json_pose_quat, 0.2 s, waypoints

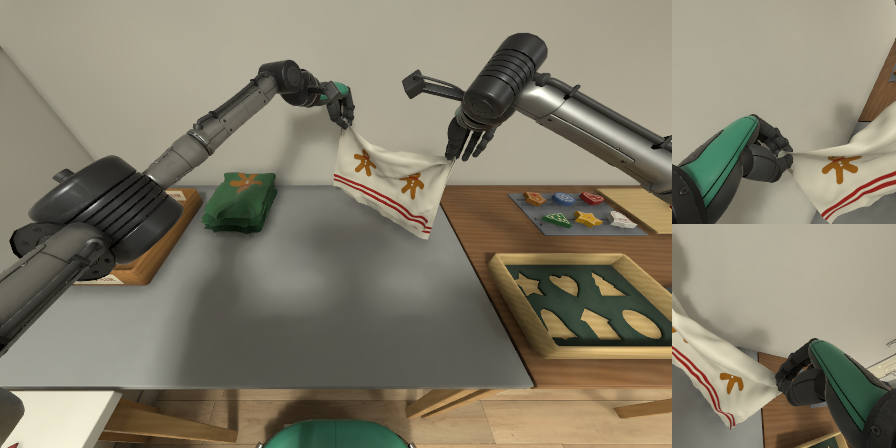R 586 -242 257, 21 -10 -97, 87 -44 24, 0, tips 16 47 121, 20 54 125, 4 55 124, -13 51 122, -28 52 109. L 757 -25 257, 33 -29 -90, -71 56 -44, 0, tips 17 -44 122, 22 -58 126, 4 -55 124, -13 -51 122, -28 -54 110. Base. Head 0 36. Camera 150 -1 482, 72 0 -70, 0 -100 0
{"right": {"position": [0.586, -0.242, 0.257], "rotation": [0.099, 0.846, 0.520, 0.065], "gripper": 0.000, "thumb": [0.016, 0.047, 0.121], "index": [0.020, 0.054, 0.125], "middle": [0.004, 0.055, 0.124], "ring": [-0.013, 0.051, 0.122], "little": [-0.028, 0.052, 0.109]}, "left": {"position": [0.757, -0.025, 0.257], "rotation": [0.087, -0.424, 0.878, -0.206], "gripper": 0.000, "thumb": [0.017, -0.044, 0.122], "index": [0.022, -0.058, 0.126], "middle": [0.004, -0.055, 0.124], "ring": [-0.013, -0.051, 0.122], "little": [-0.028, -0.054, 0.110]}, "base": [0.000, 0.000, 0.000], "head": [-0.001, 0.630]}

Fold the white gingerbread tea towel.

{"right": {"position": [0.571, -0.230, 0.239], "rotation": [0.094, 0.844, 0.525, 0.058], "thumb": [0.018, 0.059, 0.116], "index": [0.020, 0.044, 0.120], "middle": [0.004, 0.051, 0.123]}, "left": {"position": [0.743, -0.012, 0.239], "rotation": [0.088, -0.424, 0.878, -0.207], "thumb": [0.018, -0.060, 0.115], "index": [0.020, -0.045, 0.121], "middle": [0.005, -0.051, 0.123]}}
